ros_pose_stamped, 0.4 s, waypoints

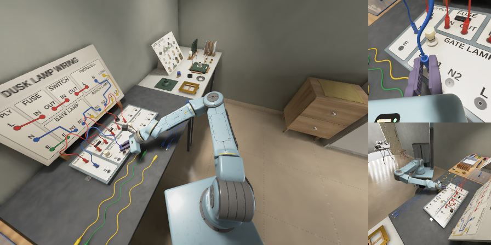R 433 387 77, -10 94 -33, 99 10 -1, 12. Base. Camera 15 165 678, 63 -17 -76, -26 -97 0
pose: {position: {x: 0.4327, y: 0.3866, z: 0.0775}, orientation: {x: -0.548, y: -0.604, z: -0.386, w: 0.431}}
gripper: {position: 0.0116}
base: {forward: 0.0000, left: 0.0000, turn_left: 0.000}

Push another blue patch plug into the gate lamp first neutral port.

pose: {position: {x: 0.4327, y: 0.3865, z: 0.0760}, orientation: {x: -0.548, y: -0.605, z: -0.385, w: 0.430}}
gripper: {position: 0.0013}
base: {forward: -0.0001, left: -0.0001, turn_left: 0.000}
